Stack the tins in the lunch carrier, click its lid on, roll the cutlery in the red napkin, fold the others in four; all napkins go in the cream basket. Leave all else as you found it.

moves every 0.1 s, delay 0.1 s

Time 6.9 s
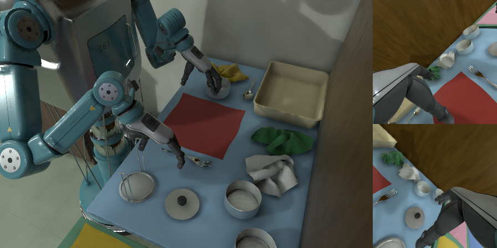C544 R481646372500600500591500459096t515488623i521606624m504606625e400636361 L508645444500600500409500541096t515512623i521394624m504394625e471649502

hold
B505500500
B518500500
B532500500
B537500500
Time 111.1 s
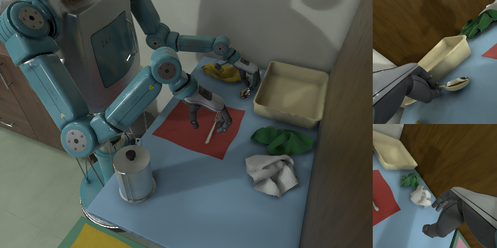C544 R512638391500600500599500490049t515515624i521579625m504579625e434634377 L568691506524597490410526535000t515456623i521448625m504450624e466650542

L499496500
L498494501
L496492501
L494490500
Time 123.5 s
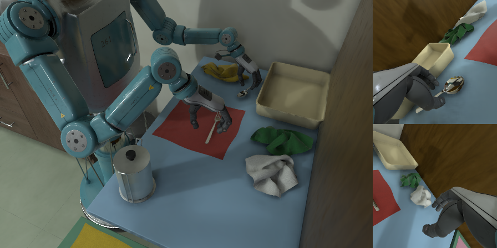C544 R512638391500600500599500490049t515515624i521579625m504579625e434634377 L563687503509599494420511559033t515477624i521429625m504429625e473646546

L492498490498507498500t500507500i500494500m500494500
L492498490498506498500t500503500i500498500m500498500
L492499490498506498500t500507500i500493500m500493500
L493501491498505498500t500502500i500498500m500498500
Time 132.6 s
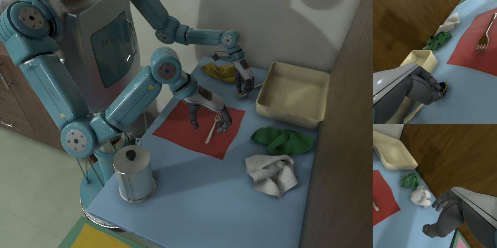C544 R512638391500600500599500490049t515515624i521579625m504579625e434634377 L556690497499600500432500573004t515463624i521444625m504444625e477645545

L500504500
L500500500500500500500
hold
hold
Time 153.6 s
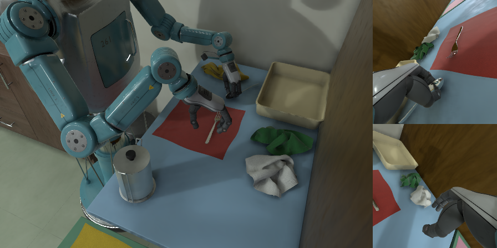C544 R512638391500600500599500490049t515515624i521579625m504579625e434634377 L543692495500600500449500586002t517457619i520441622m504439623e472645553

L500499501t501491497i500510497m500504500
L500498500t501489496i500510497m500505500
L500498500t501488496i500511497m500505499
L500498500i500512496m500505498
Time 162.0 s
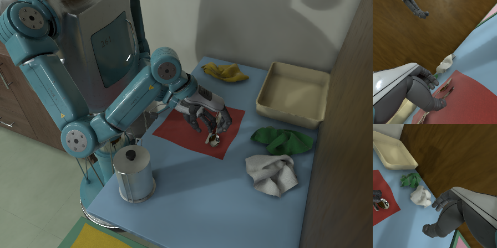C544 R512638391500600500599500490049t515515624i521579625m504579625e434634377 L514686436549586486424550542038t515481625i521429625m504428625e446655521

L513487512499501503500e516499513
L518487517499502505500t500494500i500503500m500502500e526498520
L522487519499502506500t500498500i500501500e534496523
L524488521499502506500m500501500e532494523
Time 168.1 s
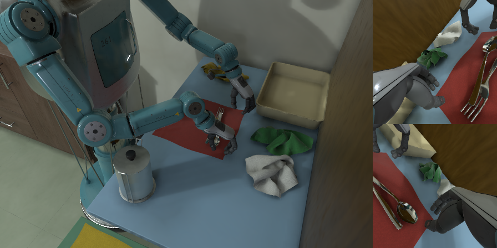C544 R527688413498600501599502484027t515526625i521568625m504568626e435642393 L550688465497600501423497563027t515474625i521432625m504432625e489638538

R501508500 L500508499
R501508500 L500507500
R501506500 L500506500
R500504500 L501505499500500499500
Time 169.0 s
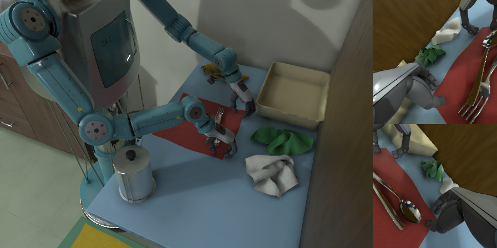C544 R527692414498600501599502484027t515526625i521568625m504568626e435642394 L550692465498600501423498563027t515474625i521432625m504432625e489639537

R500502500 L500502501
R500503500 L500503500
Rt500502500i500498500m500498500 L500504500t500498500i500502500m500502500
R499503500t500506499 L499504500t500494499i500502500
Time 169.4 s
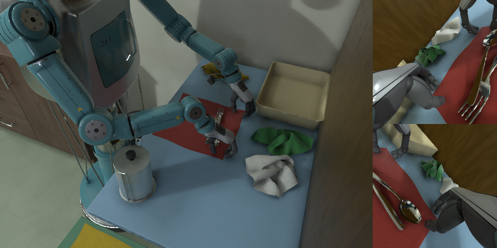C544 R527693414498600501599502484027t515526625i521568625m504568625e435642394 L551693465499600501423498563027t515474625i521433625m504432625e489639537

R498503501t501510498i500495499m500497499 L498504501t501486497i500507499m500504499
Rt501518495i500490497m500494498 Lt502476492i499514496m500507497
R497503500t502517495i500489497m500494498 L498503502t503473489i499519494m500510497
R498502500499500501500t502522491i499485495m500492497 L498502502t502479490i499515494m500509497
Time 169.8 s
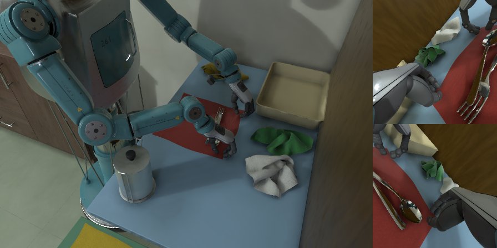C544 R527693414498600501599502484003t516542621i521559623m504562624e434643394 L550693465498600501423498563000t517454619i520445622m504440623e488639537

R498501500t502519491i499486495m500492497 Lt502487494i500510496
R499501500 L499502501t502488495i500512495m501504499
Ri500487495m500495499 L499502501
R499502500t503512494 L498502501t503487494i499514495m500503500
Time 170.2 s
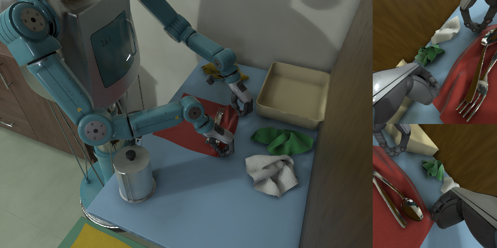C544 R526693414498600500599502484000t515550618i520556623m504555621e434643394 L550693466499600501423498563000t516451618i521444623m504445622e488639538

R498502500t503513494i499486495m500496500 Lt503486493m500504499
Rt503514493i499485494m500496499 L498503501i498515494
R498503500m500496499 Lt499512506i500496502m500496503
R498503499t504515493i499484493m500495498 L498503502t500509506i500500502m500499503
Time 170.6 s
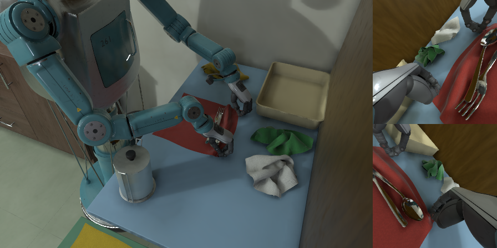C544 R526693414498600500599502484000t515550618i522555623m504554622e434643394 L549693466499600501423498563000t515450618i521444624m504446622e488639538

R498503500 Lt500507505
Lt500500502i500502501m500503501
R499503499t504516492i498484493m501495498 L499504501t500497500i500504500m500504500
Lt500496500i500505500m500504500
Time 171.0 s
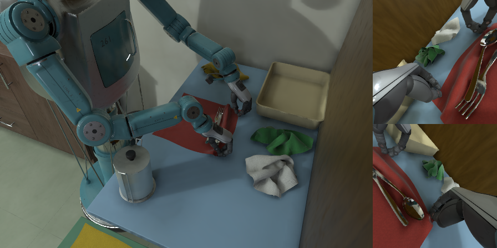C544 R525693415498600500599502484000t515551619i521555624m504553622e433643394 L549693466499600501423499563000t515458624i521444626m504446625e488639539

Ri500483493 Lt500496500i500506500m500505500
Li500507499m500505500
Ri501482492 Lm500503500
Rt503516492m500495499 L498505501501500501500t502486495i499511496m500504497
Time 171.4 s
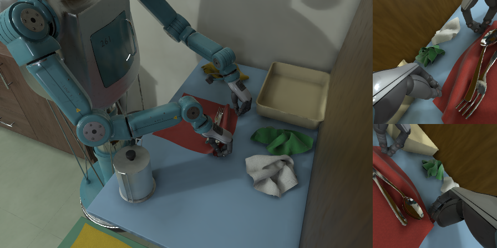C544 R525693414498600500599502484000t515552619i524553624m505552622e433643394 L549693466499600501423499563000t515457625i522447626m504450626e488639539

Rt500489506i497502502m500503503 Lt503474489i498519492m500508495
Rt500491506i498500502m500500503 Lt505466483i497524488m501511493
Rt500494504m500499502
R500504498500500501500t501499502i499496500m500496501 L501504501t506469484m502509495
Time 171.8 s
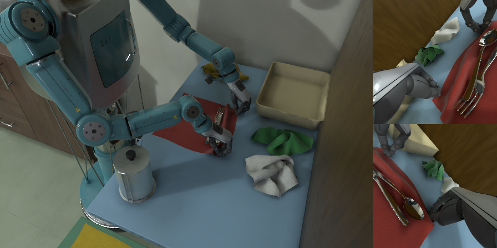C544 R525693415498600500599502484000t514546623i522554625m504552625e433643394 L549693466499600501423498563000t512453624i521450626m502452624e488639539

Rt501501501i500495500m500495500
Ri500495499
Ri500494498
Rt502511495i498490496m500495497
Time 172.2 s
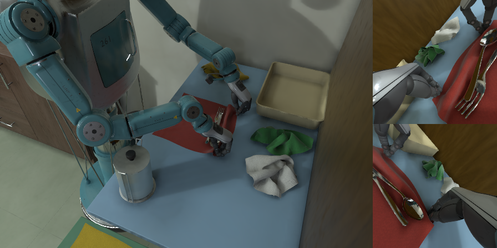C544 R525693414498600500599502484000t515545625i522552626m504548626e433643394 L549693466499600501423498563000t512452624i521450625m502452624e488639539

Rt503525489i497481492m501490495
Rt505533483i496475488m501487493
Rt505531484
hold
R499503499t504524489i497481491m500492495 L499502501t506477488i498517491m503507496
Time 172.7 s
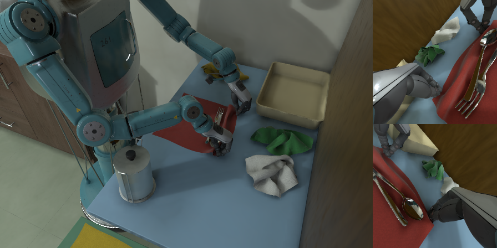C544 R526693414498600500599502484000t514548624i522551626m505547625e433643394 L549693466498600501423498563000t512452624i521450625m502452624e488639539

R498501499500500500500t502510496i498490496m500497498 L499501502t504490496i499509497m502503499
R498498499500500499500t501492500i500503499m499508500 L500498502500500500500t503508500i500495500m501494500
R498496499t501493501i499502500m499503500 L500495503500500499500t501506501i500498500m500497501
R499494500500500498500t500490501i500505500m500508500 L500494503499500499500t501508500i500494499m500492500
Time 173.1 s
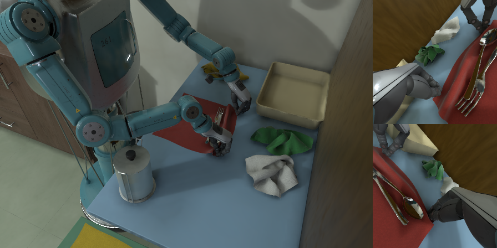C544 R525692414499600500599501484000t515546623i522554626m504550625e432643393 L549692467499600501423498563000t514456624i521448626m504450624e487639540

R498495501t500490501i500504499m500507500 L498495504499500499500t501507500i500491500m500493500
R496497501i499504499 L496497504i500491500m500494500
R496499501 L495499504i500496500
R497502501i499501500 L497503504
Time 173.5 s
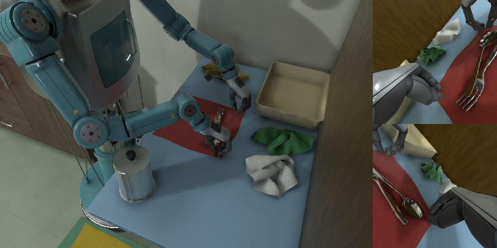C544 R524690414500600500599500484006t515537625i522557625m504557625e431644393 L548690468500600500423500563006t515463624i521442626m504443625e487639542

R498505501 L498505503
R499506500 L499506501
R500505500 L500505500
R500503500 L500503500
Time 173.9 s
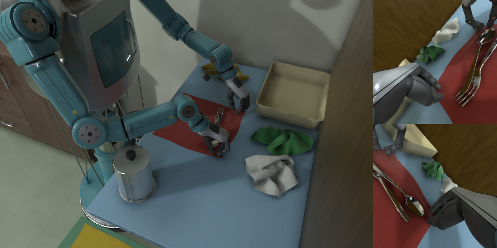C544 R523692414500600500599500484008t515535624i521558625m504558625e430644393 L547692469500600500423500563008t515465624i521441626m504442625e486640543

hold
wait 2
R500501500 L500501500
R500502500 L501502500
R502502499 L502502499
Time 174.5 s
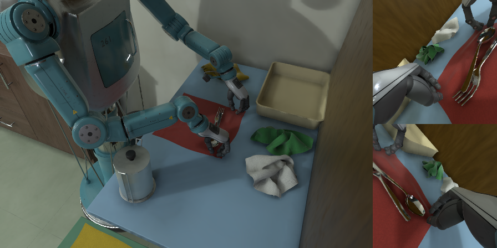C544 R523693415500600500599500484008t515535624i521558625m504558625e430644393 L547693469500600500423500563008t515465624i521442625m504442625e485640543

R504502498 L504502498i499500500
R505502497t501500500 L505502498
R506502497 L505502498
R506502498 L505502497i500498500
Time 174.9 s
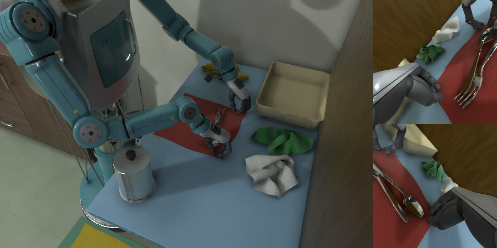C544 R525693414500600501599500484009t516535624i521558625m504558625e432644393 L549693469500600500423500563008t515465624i520443625m504442625e486639542

R505502498 L506502497
R505501498 L506502497
R505502497 L505502498t501500501
R506502497 L505502498i501499501
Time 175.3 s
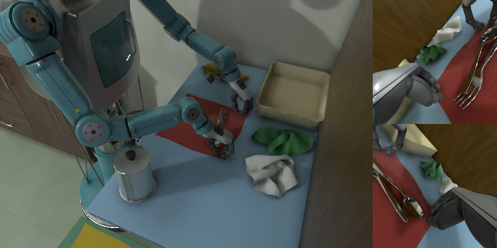C544 R527693413500600501599500484009t516535624i521558625m504558625e433643394 L551693468500600500423500563008t515465624i521442625m504442625e488639540

R505502498t499501500 L505502498
hold
R501502499 Li500501499
Lt500498499
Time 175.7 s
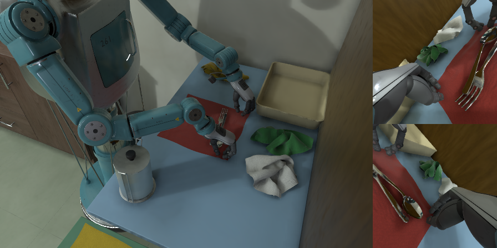C544 R528693412500600501599500484008t515535625i521558625m504558625e434642394 L552693467500600501423499563010t516466625i521441625m504442625e489638539

Li500501500
R500501499m500501500 L500502500t499498499
R500499499 L500500500
R500497500t499499499i500501500 L500498500t499500499i500499500m500499500
R500494500 L500495500t500501500i500498500
R499493500499501500500t500496500i500504500m500503500 L499493500500499500500t500504500i500496500m500497500
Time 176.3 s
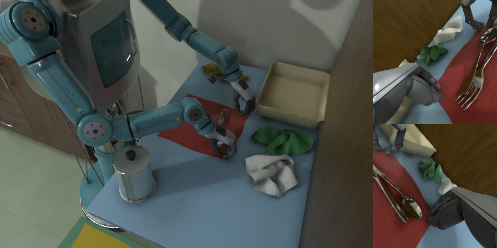C544 R528691412500600500599500484009t515535624i521559625m504559625e434642394 L552692467500600501423499563009t515465624i521441625m504441625e489638539

R498495501499503500500 L498494500500498500500m500497500
R497497503500504499500t500495500i500505500m500505500 L497496501500497500500t500505500i500496500m500496500
R496498502500505499500t500496500 L496498501500497500500t500504500i500496500m500496500
R495498502500505500500t500496500i500504500m500504500 L495498501499497499500t500504500i500496500m500496500
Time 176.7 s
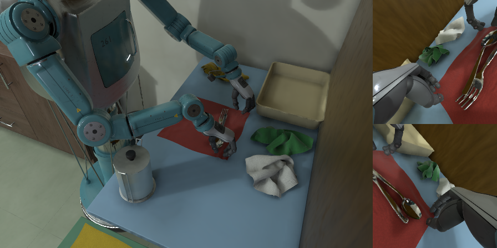C544 R527690413501600500598499480017t515531624i521563625m504563625e434643394 L551690467500600501420499561017t515469624i521437625m504437625e488639539

R495499502500505500500t500496500i500504500m500504500 L495499501499496499500t500505500i500496500m500495500
R495499503500506500500t500495500i500504500m500505500 L495499501500496500500i500497500
R496498503500506500500t500495500i500505500m500505500 L495499500500496500500t500505500i500495500m500495500
R496499502499505500500t501496500 L496499500500497500500
